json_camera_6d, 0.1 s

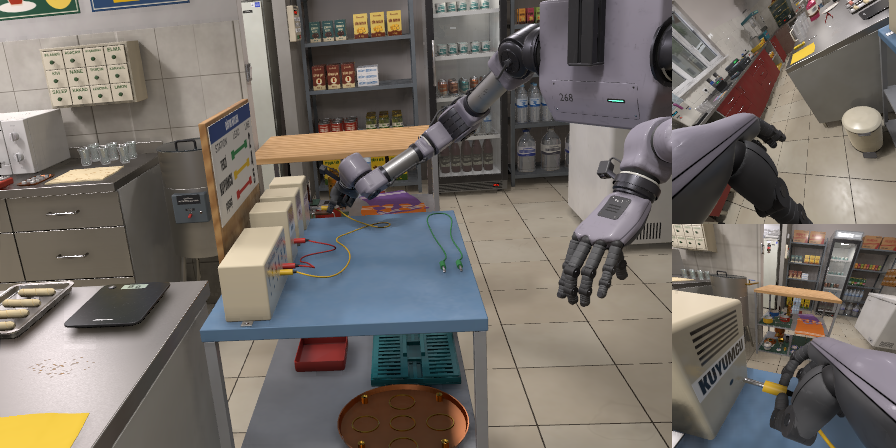R -18 -40 1977, -40 82 42, 20 -37 91, 2, tips 18 34 107, 22 56 110, 5 45 62, -12 44 55, -28 41 51. L 392 88 973, 9 95 30, 87 -22 45, 96, tips 15 12 123, 26 -105 124, 5 -106 125, -16 -106 122, -40 -102 103. Base. Camera 596, -9 -95 -30
{"right": {"position": [-0.018, -0.040, 1.977], "rotation": [-0.897, -0.442, 0.014, 0.196, -0.368, 0.909], "gripper": 0.002, "thumb": [0.018, 0.034, 0.107], "index": [0.022, 0.056, 0.110], "middle": [0.005, 0.045, 0.062], "ring": [-0.012, 0.044, 0.055], "little": [-0.028, 0.041, 0.051]}, "left": {"position": [0.392, 0.088, 0.973], "rotation": [-0.491, -0.222, 0.843, 0.867, -0.222, 0.447], "gripper": 0.096, "thumb": [0.015, 0.012, 0.123], "index": [0.026, -0.105, 0.124], "middle": [0.005, -0.106, 0.125], "ring": [-0.016, -0.106, 0.122], "little": [-0.040, -0.102, 0.103]}, "base": [0.000, 0.000, 0.000]}

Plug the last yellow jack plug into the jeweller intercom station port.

{"right": {"position": [-0.023, -0.037, 1.975], "rotation": [-0.921, -0.391, 0.009, 0.167, -0.372, 0.913], "gripper": 0.000, "thumb": [0.021, 0.046, 0.101], "index": [0.021, 0.044, 0.102], "middle": [0.005, 0.045, 0.062], "ring": [-0.012, 0.044, 0.055], "little": [-0.028, 0.041, 0.051]}, "left": {"position": [0.392, 0.088, 0.973], "rotation": [-0.491, -0.221, 0.843, 0.867, -0.222, 0.446], "gripper": 0.096, "thumb": [0.015, 0.012, 0.123], "index": [0.026, -0.105, 0.124], "middle": [0.005, -0.106, 0.125], "ring": [-0.016, -0.106, 0.122], "little": [-0.040, -0.102, 0.103]}, "base": [0.000, 0.000, 0.000]}
